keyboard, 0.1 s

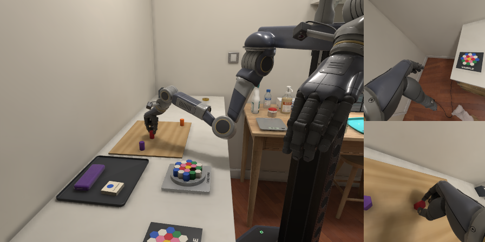R -159 471 1148, 0 100 0, -77 0 63, 9, tips 15 28 125, 16 62 126, 7 43 74, -10 40 65, -21 39 60. L 213 169 373, 0 100 0, 79 0 62, 96, tips 15 12 123, 21 -106 124, 4 -106 125, -13 -107 122, -28 -104 102. Base. Camera 522, 0 34 94, 100 1 0

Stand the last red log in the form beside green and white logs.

R> x9 thumb 0 5 -1 index 1 -4 -1 middle 0 0 -2 ring 0 1 -2 little 0 0 -2
